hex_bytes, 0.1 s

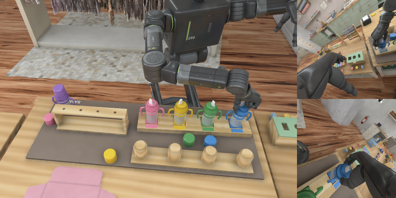R 385 713 651, -1 100 0, 90 1 43, 46, tips 14 17 124, 24 77 125, 7 78 125, -10 40 60, -21 39 54. L 571 504 862, 0 100 0, -30 0 95, 96, tips 15 12 123, 21 -106 124, 4 -106 125, -13 -107 122, -28 -104 102. Base. Camera 855, 0 71 70, 100 1 0

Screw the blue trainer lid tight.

8008008007FB7FEA12AD87FC7D381A80781980C80081480D8008008007FC80D7EE8098057FD800800800000800800800800800800800800800800800800800800800800800800
